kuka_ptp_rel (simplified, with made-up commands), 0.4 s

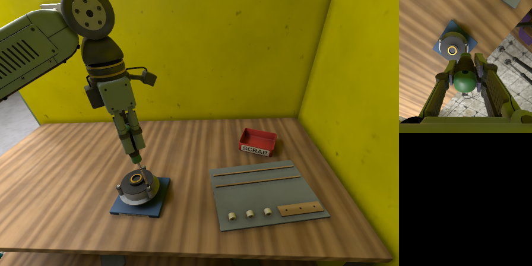R joints -72 112 62 102 61 111 -2, 628 111 253, 0 0 -100, -62 -78 0, 31. Torso joints 608. Base. Camera 359 -165 511, 75 30 -58, 33 -94 -6

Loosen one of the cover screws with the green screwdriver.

PTP_REL {A1 0.46, A2 0.24, A3 0.16, A4 -0.85, A5 -0.04, A6 0.08, A7 49.93}
GRIP(21.6)
SET_torso({t1 -1.8})
